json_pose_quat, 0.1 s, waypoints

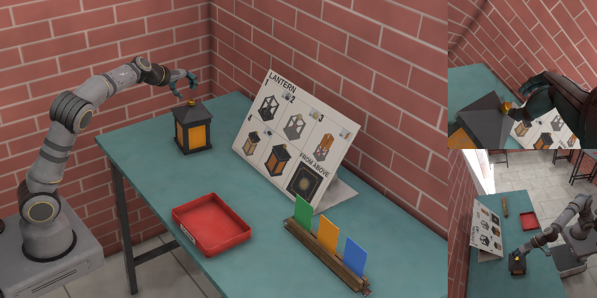R 631 156 217, 38 0 -92, 92 1 38, 38, tips 13 15 104, 18 65 105, 3 66 105. Base. Camera -219 -1208 1101, 49 66 -57, 80 -59 0
{"arm": {"position": [0.631, 0.156, 0.217], "rotation": [0.138, 0.691, 0.697, 0.137], "gripper": 0.038, "thumb": [0.013, 0.015, 0.104], "index": [0.018, 0.065, 0.105], "middle": [0.003, 0.066, 0.105]}, "base": [0.000, 0.000, 0.000]}

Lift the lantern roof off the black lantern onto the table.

{"arm": {"position": [0.642, 0.154, 0.192], "rotation": [0.140, 0.693, 0.693, 0.138], "gripper": 0.032, "thumb": [0.013, 0.022, 0.103], "index": [0.018, 0.061, 0.105], "middle": [0.003, 0.064, 0.105]}, "base": [0.000, 0.001, 0.000]}
